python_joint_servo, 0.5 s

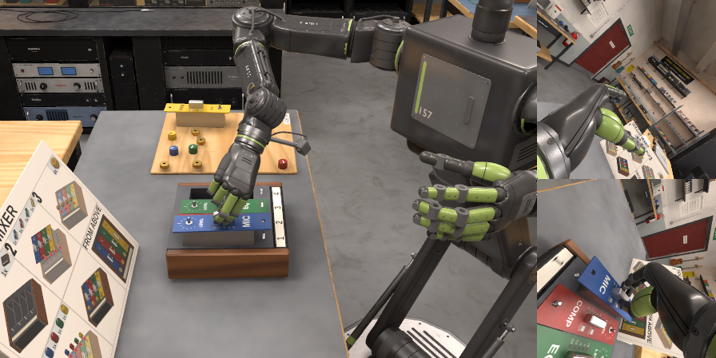R joints 94 49 -104 115 44 -47 22, 532 -144 132, 42 -24 -87, 57 82 5, 9, tips 14 33 124, 24 56 126, 6 58 125, -10 43 56, -22 42 51. L joints 21 28 19 138 43 -61 92, 470 255 419, 63 -77 9, -76 -64 -13, 96, tips 15 12 123, 21 -106 124, 4 -106 125, -13 -107 122, -28 -104 102. Torso joints 458. Base. Camera 951 600 782, -48 -68 -55, -82 57 2
right.servo_j([1.634, 0.854, -1.824, 2.004, 0.775, -0.821, 0.393])
right.gripper.move(0.009)
right.move_thumb(0.014, 0.033, 0.124)
right.move_index(0.024, 0.056, 0.126)
right.move_middle(0.006, 0.058, 0.125)
right.move_ring(-0.010, 0.043, 0.056)
right.move_little(-0.022, 0.042, 0.051)
left.servo_j([0.367, 0.482, 0.336, 2.407, 0.751, -1.064, 1.597])
left.gripper.move(0.096)
left.move_thumb(0.015, 0.012, 0.123)
left.move_index(0.021, -0.106, 0.124)
left.move_middle(0.004, -0.106, 0.125)
left.move_ring(-0.013, -0.107, 0.122)
left.move_little(-0.028, -0.104, 0.102)
torso.move(0.458)
base.move(0.000, 0.000, 0.000)

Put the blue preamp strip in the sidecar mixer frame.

right.servo_j([1.560, 0.840, -1.858, 1.984, 0.635, -0.789, 0.467])
right.gripper.move(0.000)
right.move_thumb(0.016, 0.048, 0.120)
right.move_index(0.022, 0.047, 0.123)
right.move_middle(0.006, 0.051, 0.122)
right.move_little(-0.021, 0.042, 0.051)
left.servo_j([0.373, 0.484, 0.336, 2.407, 0.752, -1.070, 1.601])
torso.move(0.456)
